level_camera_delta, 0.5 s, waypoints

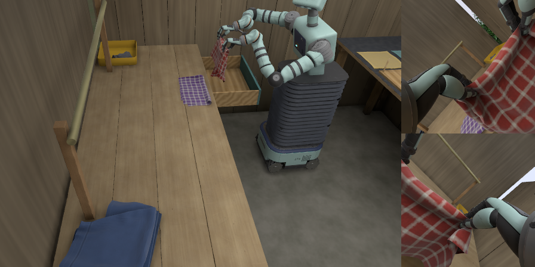R 155 879 1984, -53 84 -8, -83 -54 -12, 0, tips 14 35 106, 18 45 106, 3 38 106. L 180 883 1817, -53 85 2, 85 53 -2, 0, tips 13 -31 106, 18 -43 106, 3 -43 106. Base. Camera 1893, 2 66 75, 100 -4 0

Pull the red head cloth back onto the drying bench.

R487414470497496517500t504541475i496471484m502487491 L487414471500500517500t506459475i497527484m501514491 B500500500
